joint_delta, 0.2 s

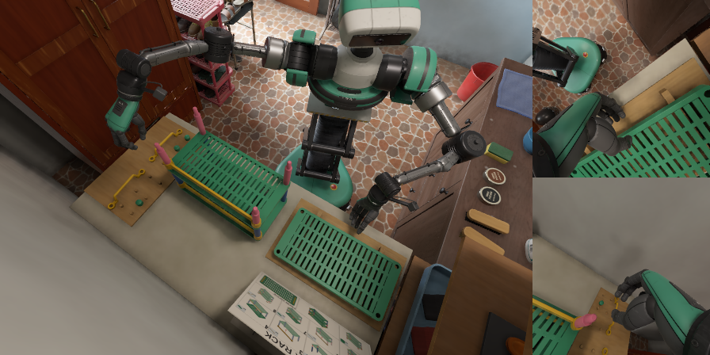R joints 141 69 -114 57 87 -75 8, 541 -619 1179, 3 -2 -100, 92 -39 3, 22, tips 15 28 124, 24 65 125, 6 65 126, -10 40 66, -22 39 60. L joints 76 44 -75 102 67 -82 -143, 556 136 889, 73 -25 -63, 60 -21 77, 35, tips 15 -22 125, 21 -71 125, 4 -72 125, -12 -73 122, -27 -74 109. Torso joints 242. Base. Camera 899 -147 1820, -45 -10 -89, -22 98 1

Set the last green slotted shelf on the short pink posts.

R501501500501500500500500t500500500i500499500m500500500r500500500l500500500 L491484493473488516493499t500500500i500499500m500500500r500500500l500500500 B500500500
